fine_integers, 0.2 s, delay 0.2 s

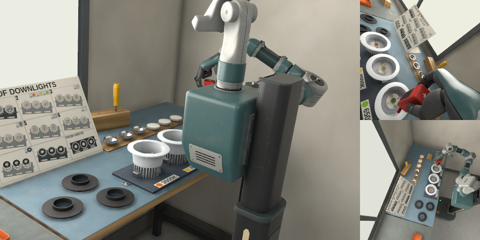R 351 -387 255, 0 -2 -100, 81 59 -1, 35, tips 25 18 124, 22 69 126, 5 67 125, -10 43 56, -22 42 50. Base. Camera -474 968 664, 54 -78 -33, -80 -59 9
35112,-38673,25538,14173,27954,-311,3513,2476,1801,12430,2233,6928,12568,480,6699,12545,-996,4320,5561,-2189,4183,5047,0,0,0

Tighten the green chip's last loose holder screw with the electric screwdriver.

35025,-38572,26196,14013,28038,-298,2002,2407,5030,11532,2141,5163,11953,486,5438,11977,-1012,4337,5553,-2133,4145,5079,-23,-2,1
